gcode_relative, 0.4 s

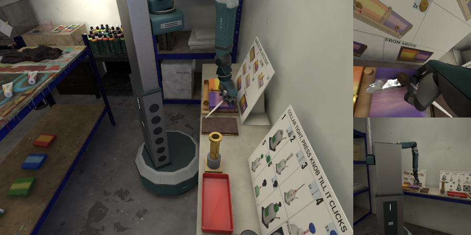R 230 -353 55, -12 39 -91, 31 -86 -41, 1, tips 18 34 106, 20 55 107, 7 45 63. Base. Camera -359 -1125 735, 29 72 -64, 91 -42 -6

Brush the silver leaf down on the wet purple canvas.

G91 G1 X-5.9 Y3.4 Z0.2 A0.1 B-0.2 C-1.9 S0.0
